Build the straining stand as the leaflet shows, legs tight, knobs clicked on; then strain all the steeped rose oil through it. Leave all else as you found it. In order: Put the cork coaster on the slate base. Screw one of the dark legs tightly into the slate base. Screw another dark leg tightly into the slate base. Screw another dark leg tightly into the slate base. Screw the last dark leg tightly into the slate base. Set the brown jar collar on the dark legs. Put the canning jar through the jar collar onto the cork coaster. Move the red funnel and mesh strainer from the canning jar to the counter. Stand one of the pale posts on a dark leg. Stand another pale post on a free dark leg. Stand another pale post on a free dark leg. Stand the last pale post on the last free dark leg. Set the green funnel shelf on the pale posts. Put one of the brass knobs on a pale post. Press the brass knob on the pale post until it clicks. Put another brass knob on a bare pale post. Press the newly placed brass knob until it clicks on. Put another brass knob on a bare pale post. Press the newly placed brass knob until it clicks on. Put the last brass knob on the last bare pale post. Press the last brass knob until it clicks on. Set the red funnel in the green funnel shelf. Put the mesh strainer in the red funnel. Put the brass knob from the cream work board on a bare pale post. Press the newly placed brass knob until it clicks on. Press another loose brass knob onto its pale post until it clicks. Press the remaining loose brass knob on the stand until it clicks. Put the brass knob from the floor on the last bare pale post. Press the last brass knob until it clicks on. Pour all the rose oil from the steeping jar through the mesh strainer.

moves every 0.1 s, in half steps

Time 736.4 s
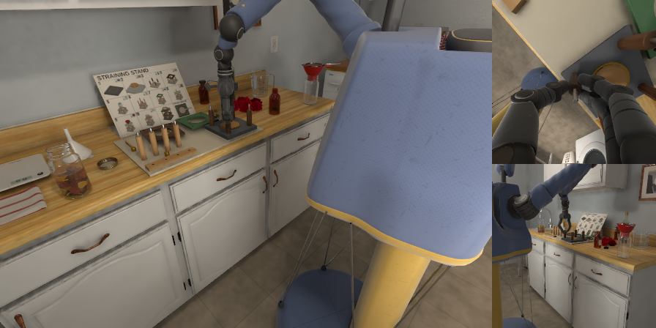C531 R473606512499600500500500600012t500481676i515516677m485516677e554466567

R498496499500578500500i500484493m500485494
R497496500498598499500t500524489i500481492m500482493e497522518
R497496500498602499500t500527487i500479491m500480492
R498496499500604500500t500529486i500478490m500480491
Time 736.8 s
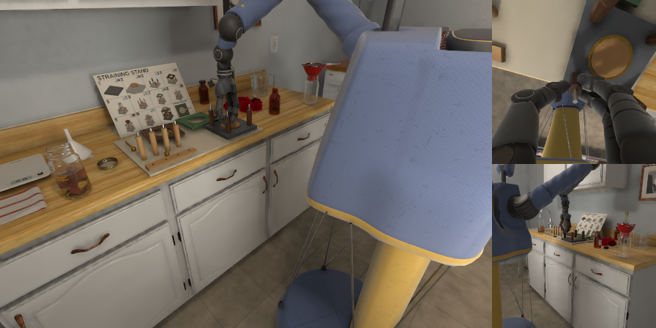C531 R473606512500600500563501578011t500481676i515515677m485515677e553470570

R498496499500604500500m500480491e500522517
R499496502500604500500
R499496502500604500500e501520516
R499496502500604500500
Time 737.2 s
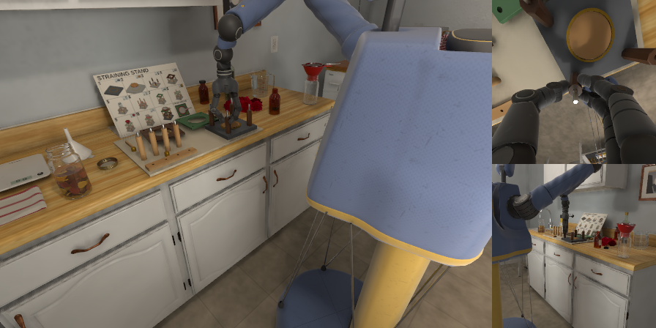C531 R472606512499600500599501514011t500482676i515515677m485515677e553474573

R500496500500602500500e501520516
R502496501500600500500
R502496501500598500500
R502496501500598500500e502520517
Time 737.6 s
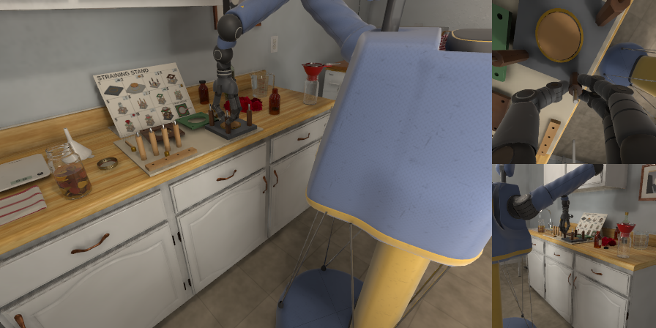C531 R473606512500600500584500445011t500482676i515515677m485516677e553478576

R502496501500600500500
R502496501500600500500e502518514
R503496500500598500500
R503496500500598500500e502518514
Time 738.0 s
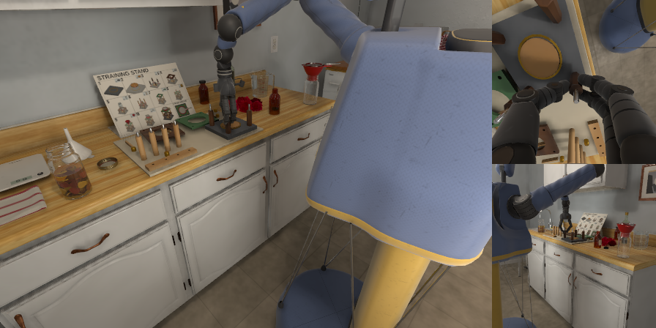C531 R473606513500600500527500404011t500482676i515516677m485516677e553481578

R503494500500600500500
R501494498500600500500e504518515
R501496498500598500500
R501494498500598500500e500516510
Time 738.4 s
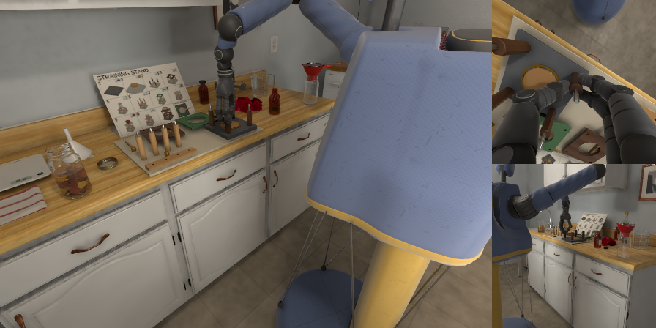C531 R473606513500600500458500409011t500482676i515516677m485516677e553485581

R501494498500600500500
R502496497500600500500e501514508
R502494497500600500500
R500494497500596500500
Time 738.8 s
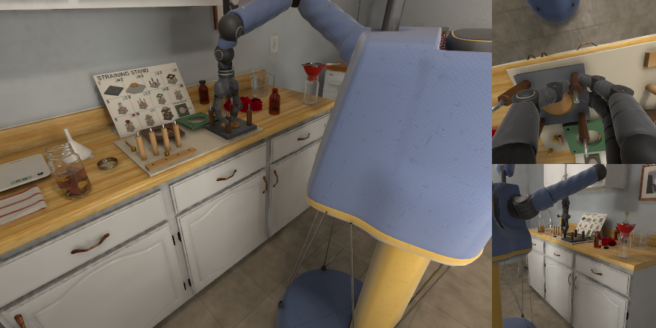C531 R474606512499600500409499459011t500482676i515516678m485516677e552488582

R500494497500566500500e500512507
R501494498500530500500
hold
R500494500
Rt500523489i500480491m500482492
R500494500502498501500t500510496i500491497m500492497
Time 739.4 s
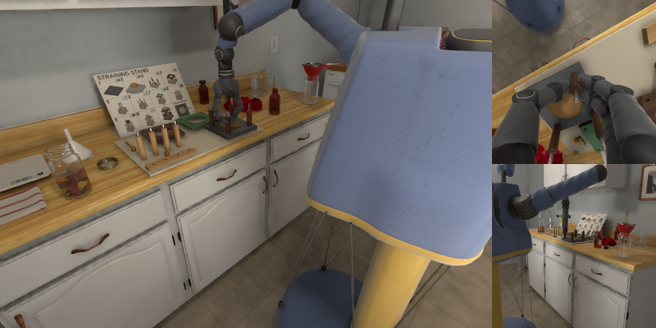C531 R474606512499600499402499480011t500482676i515516678m485516677e552489583

R500494500502496501500t500499500i500501500m500501500
R500496500501490498500t500498500i500502500m500502500
R500496500501480498500t500497500i500503500m500503500
R500496500500452500500t500497500i500503500m500504500
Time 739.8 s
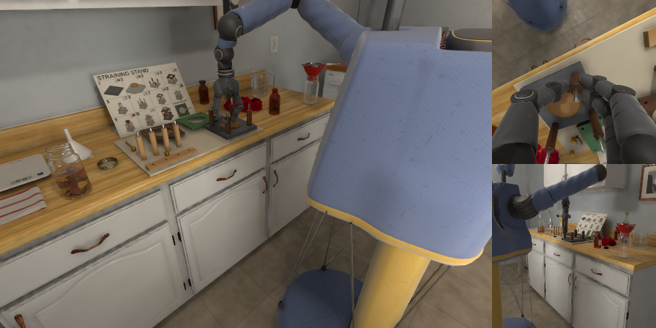C531 R474606513500600500404500473017t500479676i515519678m485518677e552489583

R501496498502422501500e505490496
R501496498502406501500i500501499m500502500
R500496497502400501500e503484492
R498498499500400500500
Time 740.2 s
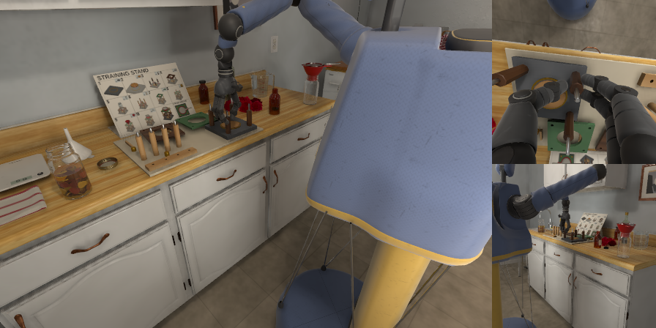C531 R474606513499600500437500422022t500477676i515522678m485521677e553486582

R497498498500400500500e502486491
R498498496502402501500
R498496496502402501500e502486491
R500496497502400501500i500501500
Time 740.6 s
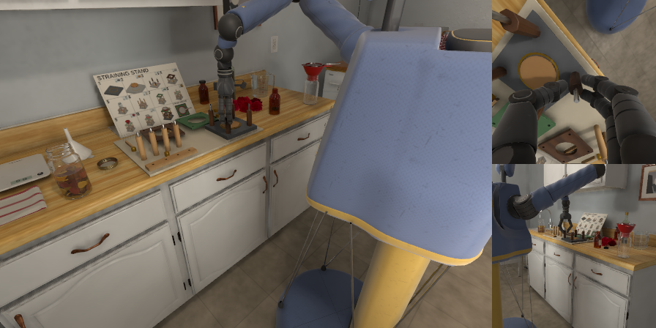C531 R473606513499600500504500400021t500477676i515521677m485521677e553483580

R500498497500400500500t500499500m500501500e502486491
R500498497500400500500
R498496496502402501500
R499498494502402501500t500499500m500501500e500486490
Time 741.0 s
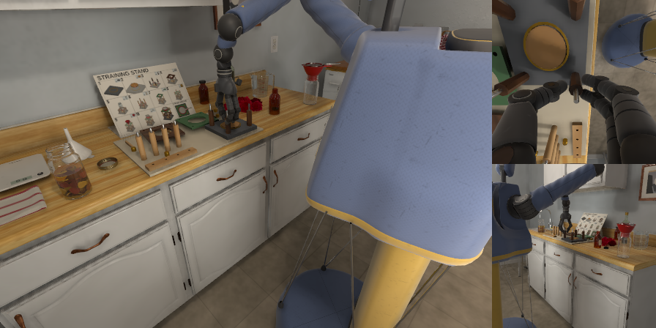C531 R473606513499600500562500421023t500477676i515522677m485522677e553480578

R499498494502400501500
R501496496502400501500e501482486
R501496496502400501500
R501498496500400500500
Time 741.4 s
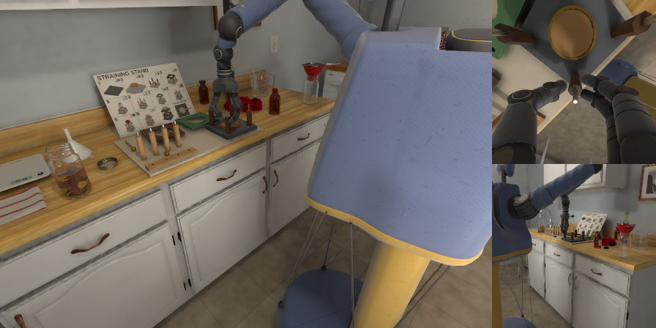C531 R473606512499600500600501491024t500476676i515522677m485522678e553475574

R501498496500400500500e500486490
R501498496502400501500
R502496494502402501500e502482487
R502498494502402501500
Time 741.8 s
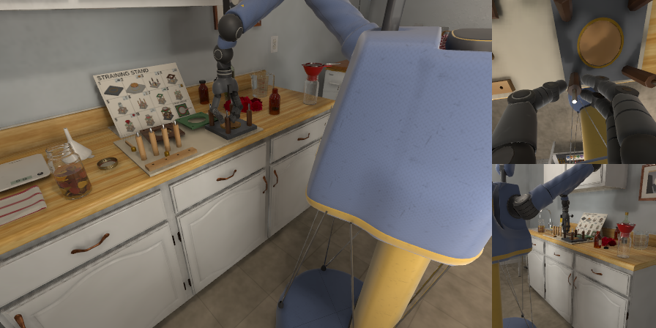C531 R473606512499600500581501558024t500476676i515522677m485523678e553472572

R501496496500400500500e502484487
R502498497500400500500
R502496497502400501500e502482487
R504498498502402501500
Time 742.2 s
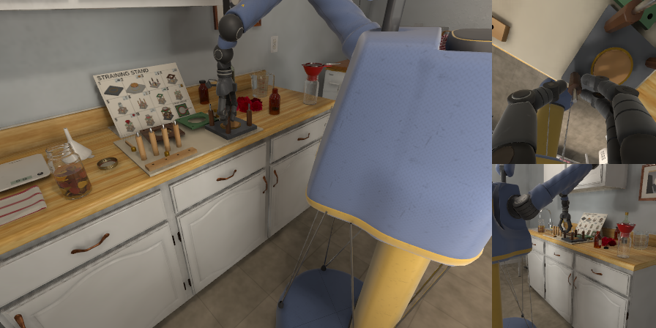C531 R473606512499600500522500597024t500476676i515522677m485523678e554468568

R502496497502402501500e502482484
R502498497500418500500
R501498496500456500500
R500498497500486500500
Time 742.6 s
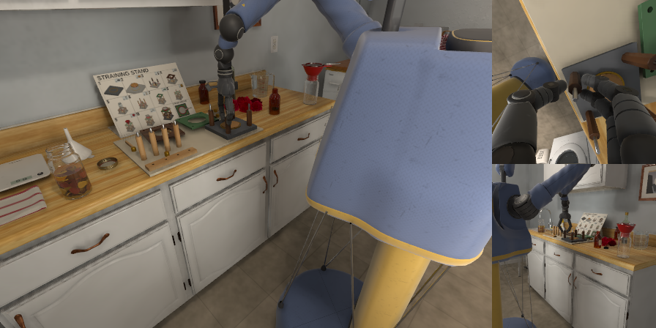C531 R473606512499600500469500595024t500476676i515522677m485523678e554464566

hold
hold
R501496496500502500500t500504500i500496500m500496500
R501496496500504500500
